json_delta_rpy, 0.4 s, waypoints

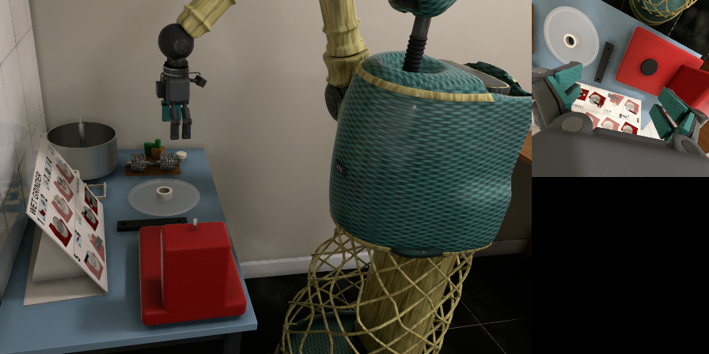R 605 -196 354, 0 0 -100, 0 100 0, 112. Base. Camera 831 962 861, -35 -81 -47, -93 35 9

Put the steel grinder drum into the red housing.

{"arm": {"position": {"x": 0.3, "y": 1.7, "z": -0.3}, "rotation": {"roll": -0.1, "pitch": 0.0, "yaw": 0.0}}, "base": {"forward": 0.0, "left": 0.0, "turn_left": -9.1}}
